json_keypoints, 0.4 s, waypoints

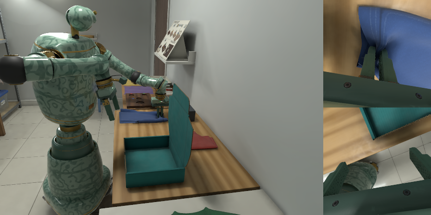R 426 -282 200, 25 5 -97, 21 -98 0, 110. L 550 140 19, 0 1 -100, -93 -38 -1, 9. Base. Camera 780 -1086 572, -16 91 -37, 98 19 4
{"right": {"points": [396.7, -288.3, 316.5, 413.0, -218.5, 200.4, 439.8, -345.6, 200.4]}, "left": {"points": [549.5, 138.2, 138.9, 536.7, 134.4, 18.8, 563.1, 145.2, 19.0]}, "base": [0.0, 0.0, 0.000]}

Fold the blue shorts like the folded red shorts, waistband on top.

{"right": {"points": [397.7, -287.8, 316.5, 412.9, -218.3, 200.0, 440.4, -345.3, 200.4]}, "left": {"points": [547.6, 137.5, 158.4, 535.6, 133.5, 38.4, 559.3, 143.2, 38.4]}, "base": [-0.1, 0.3, 0.000]}
